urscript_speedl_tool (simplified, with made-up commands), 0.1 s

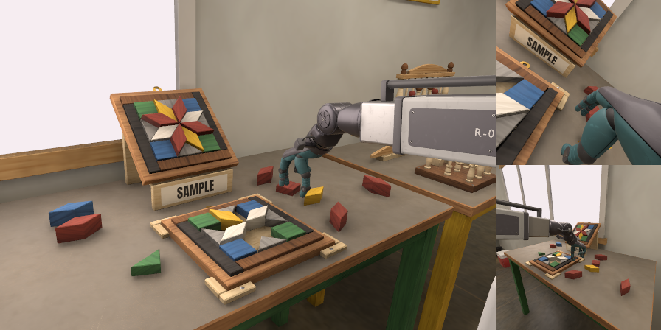R 132 370 878, 0 100 0, -51 0 86, 62, tips 15 9 122, 23 85 123, 6 86 123, -9 31 78, -18 32 70. Base. Camera 1281, 2 34 94, 100 -5 0

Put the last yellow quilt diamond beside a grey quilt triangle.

speedl(in_tool([-0.211, 0.062, 0.027, 0.01, 0.02, 0.18]), a=5)
rq_move(84)
set_thumb([0.000, 0.000, 0.000])
set_index([0.000, 0.000, 0.000])
set_middle([0.000, 0.000, 0.000])
set_ring([0.000, 0.000, 0.000])
set_little([0.000, 0.000, 0.000])
set_base([0.000, 0.000, 0.00])
